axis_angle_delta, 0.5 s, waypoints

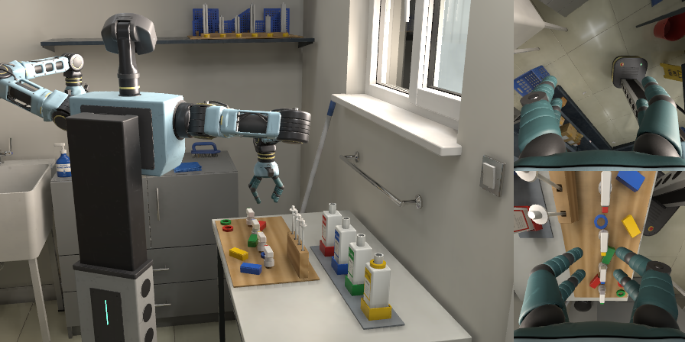R 309 -355 212, -1 -1 -100, -48 88 0, 44, tips 18 -30 131, 19 30 131, -19 29 131, -19 -30 131. L 341 410 436, 0 0 -100, 0 -100 0, 112, tips 19 66 131, 19 -66 131, -19 -66 131, -19 66 131. Base. Camera -1424 -888 840, 91 30 -28, 31 -95 0

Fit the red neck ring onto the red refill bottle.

right position: 11.7 15.9 -9.8; rotation: 0.65 -0.76 -0.01 0.6; gripper: 4.4; thumb: 0.0 0.0 0.0; index: 0.0 -0.1 0.0; middle: 0.0 0.0 0.0; ring: 0.0 0.0 0.0
left position: 0.0 0.0 0.0; rotation: -0.95 -0.24 0.20 0.1
